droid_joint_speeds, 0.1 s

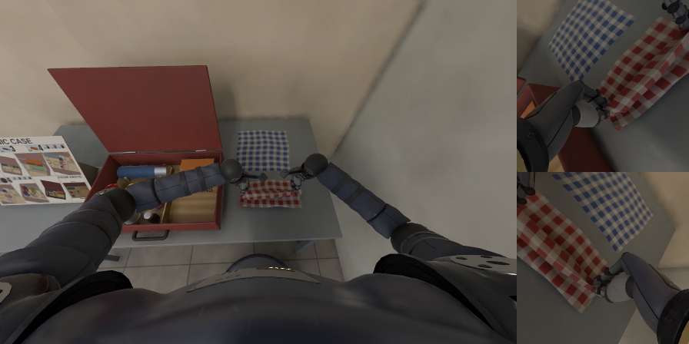R joints 19 34 -41 102 29 -79 30, 448 -184 53, -34 -6 -94, 92 18 -34, 0, tips 14 36 125, 25 48 125, 7 49 126, -10 43 56, -22 42 51. L joints 46 25 -80 96 35 -75 59, 440 45 53, -34 8 -94, -91 22 35, 0, tips 16 -45 124, 23 -58 124, 7 -50 126, -10 -43 56, -22 -42 51. Torso joints 831. Base. Head -3 58. Camera 119 -4 727, 53 -3 -85, -5 -100 0

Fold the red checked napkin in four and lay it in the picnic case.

[0.03, -0.08, -0.03, -0.22, -0.03, 0.14, -0.07, 1.00, 0.000, 0.000, 0.000, 0.000, 0.000, 0.000, 0.000, 0.000, 0.000, 0.000, 0.000, 0.000, 0.000, 0.000, 0.000, -0.03, -0.05, -0.01, -0.17, -0.02, 0.12, -0.06, 1.00, 0.000, 0.000, 0.000, 0.000, 0.000, 0.000, 0.000, 0.000, 0.000, 0.000, 0.000, 0.000, 0.000, 0.000, 0.000, 0.000, 0.000, 0.000, 0.00, 0.00, 0.00]
